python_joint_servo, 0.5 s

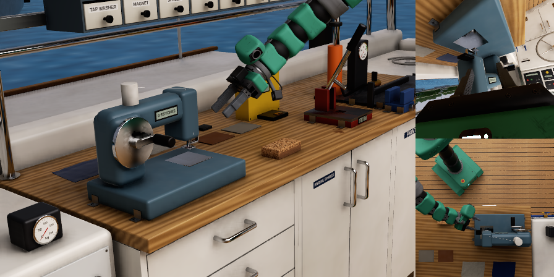R joints 14 14 25 22 31 10 -106, 672 -232 1078, 72 30 -62, -40 92 -1, 51. Torso joints 440. Camera 783 1324 1471, -4 -96 -29, -100 6 -5
arm.servo_j([0.250, 0.236, 0.440, 0.388, 0.537, 0.171, -1.849])
arm.gripper.move(0.051)
torso.move(0.440)

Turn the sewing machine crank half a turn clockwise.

arm.servo_j([0.034, 0.160, 0.597, 0.481, 0.571, -0.094, -1.786])
arm.gripper.move(0.054)
